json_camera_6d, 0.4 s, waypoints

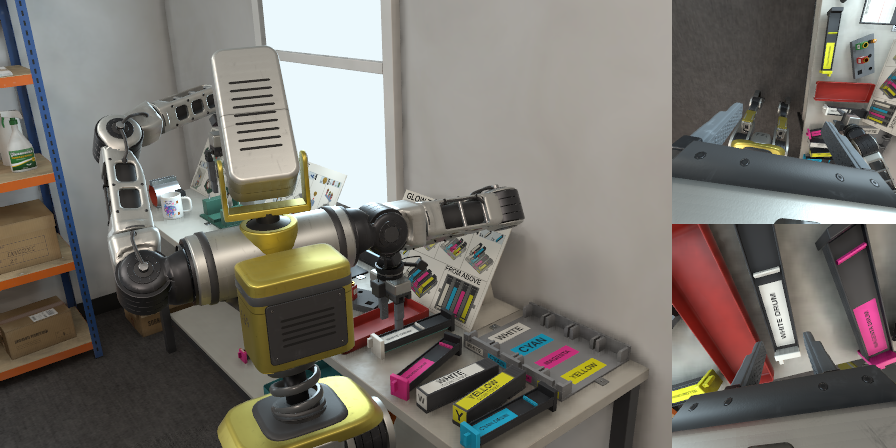R 138 237 1618, 6 93 36, 51 28 -82, 53. L -216 -95 1477, 6 93 36, 91 -20 36, 110. Base. Camera 901, -6 -93 -36
{"right": {"position": [0.138, 0.237, 1.618], "rotation": [0.860, -0.231, 0.455, 0.507, 0.278, -0.816], "gripper": 0.053}, "left": {"position": [-0.216, -0.095, 1.477], "rotation": [-0.406, -0.306, 0.861, 0.912, -0.198, 0.359], "gripper": 0.110}, "base": [0.000, 0.000, 0.000]}

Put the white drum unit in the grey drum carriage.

{"right": {"position": [0.156, 0.222, 1.626], "rotation": [0.860, -0.231, 0.455, 0.507, 0.278, -0.816], "gripper": 0.053}, "left": {"position": [-0.216, -0.095, 1.477], "rotation": [-0.406, -0.306, 0.861, 0.912, -0.198, 0.359], "gripper": 0.110}, "base": [0.000, 0.000, 0.000]}
